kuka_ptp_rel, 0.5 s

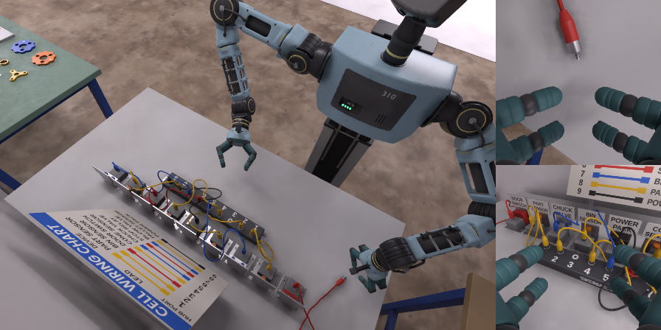R joints -8 107 -52 137 103 42 58, 394 -279 172, 86 39 -34, 42 -91 0, 64, tips 19 -40 123, 19 40 123, -19 40 123, -19 -40 123. L joints 37 51 -57 104 58 -86 92, 432 239 42, 0 -1 -100, -67 -74 1, 26, tips 19 21 109, 19 -21 109, -19 -21 109, -19 21 109. Torso joints 770. Base. Camera 806 -30 930, -49 -24 -84, -52 85 6

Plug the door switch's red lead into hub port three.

R: PTP_REL {A1 0.01, A2 -0.04, A3 0.04, A4 -0.06, A5 0.01, A6 -0.07, A7 0.03}
R: GRIP(63.3)
L: PTP_REL {A1 2.20, A2 -4.90, A3 0.20, A4 -5.29, A5 -0.96, A6 -1.69, A7 3.63}
L: GRIP(25.4)
